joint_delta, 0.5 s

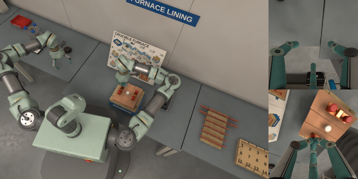R joints 92 33 -86 116 -124 115 60, 428 -115 978, 0 0 -100, -97 25 1, 0, tips 0 -8 147, 8 4 148, -6 4 148. L joints 102 53 -108 91 -113 97 -67, 524 357 941, 0 0 -100, 29 -96 0, 90, tips 0 54 147, 46 -27 147, -46 -27 147. Torso joints 358. Base. Camera -88 -235 1953, 45 4 -89, 19 -98 6

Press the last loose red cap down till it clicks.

R485502494502488489505500t500505497i493496496m506496496 L500499500499500500500501t500501500i500500500m500500500 B500500500
